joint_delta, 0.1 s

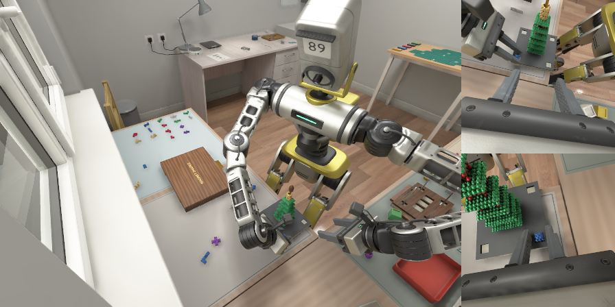R joints 77 -15 -104 40 -49 93 -117, 350 123 40, -69 14 -71, 20 98 0, 25. L joints 59 87 -64 120 -51 72 -77, 307 233 157, -14 -69 -71, -98 20 0, 60. Torso joints 342. Base. Camera 763 273 759, -54 -52 -66, -69 72 0

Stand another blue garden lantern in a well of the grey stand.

R528529515555509502529500 L500500500500500500501500 B500500500
